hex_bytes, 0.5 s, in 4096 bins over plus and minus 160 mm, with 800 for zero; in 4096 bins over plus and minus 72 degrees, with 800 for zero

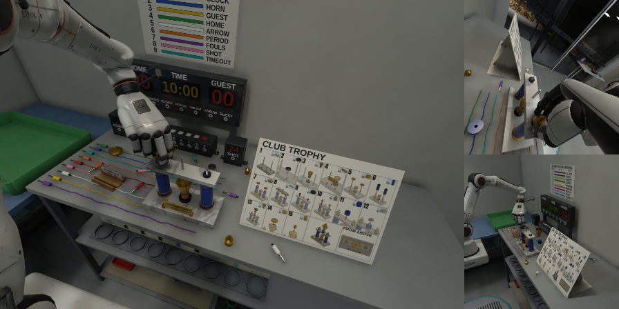R -193 432 518, 0 100 0, 69 -1 -73, 20, tips 20 45 176, 34 86 179, 8 86 178, -15 61 79, -31 60 72. Base. Camera 634, 5 62 78, 100 -8 0

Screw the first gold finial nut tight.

7ED80A80680C8043AAC288007B180680285A80380084F8068047FA8458017D482F800800800
